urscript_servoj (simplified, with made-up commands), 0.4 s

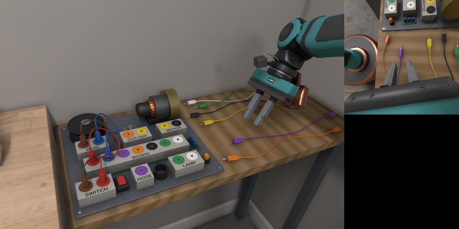R joints 3 0 114 26 83 54, 577 71 58, -21 45 -87, 90 43 0, 24. Camera 52 408 461, 80 -18 -57, -18 -98 5
servoj([0.0525, -0.0083, 1.9858, 0.4573, 1.4437, 0.9453])
rq_move(198)

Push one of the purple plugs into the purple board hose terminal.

servoj([0.0335, -0.0441, 2.0412, 0.4773, 1.3526, 1.0663])
